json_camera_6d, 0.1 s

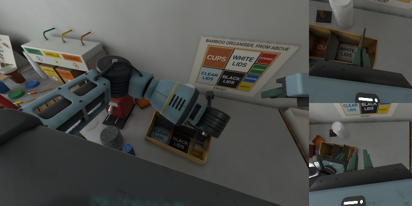R 359 -26 354, 3 11 99, 100 3 -3, 17. L 222 61 526, 28 4 96, 91 31 -27, 4. Base. Head 17 49. Camera 592, 0 -66 -75
{"right": {"position": [0.359, -0.026, 0.354], "rotation": [0.038, -0.994, 0.107, 0.999, 0.034, -0.032], "gripper": 0.017}, "left": {"position": [0.222, 0.061, 0.526], "rotation": [0.309, -0.950, -0.050, 0.910, 0.311, -0.275], "gripper": 0.004}, "base": [0.000, 0.000, 0.000], "head": [0.299, 0.850]}

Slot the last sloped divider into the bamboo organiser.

{"right": {"position": [0.359, -0.026, 0.354], "rotation": [0.038, -0.994, 0.107, 0.999, 0.034, -0.032], "gripper": 0.017}, "left": {"position": [0.222, 0.074, 0.541], "rotation": [0.309, -0.950, -0.049, 0.910, 0.311, -0.275], "gripper": 0.004}, "base": [0.000, 0.000, 0.000], "head": [0.297, 0.849]}
